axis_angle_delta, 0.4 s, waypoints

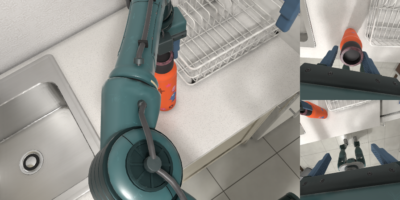R 408 -82 1340, 0 0 -100, 0 -100 0, 110. L 579 102 1147, 0 1 -100, -16 -99 -1, 64. Camera 270 266 1661, 41 -15 -90, -53 -84 -10

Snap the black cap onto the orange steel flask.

right position: 0.1 0.0 0.0
left position: -0.7 0.1 5.1; rotation: 0.16 0.33 -0.93 0.5; gripper: 8.3
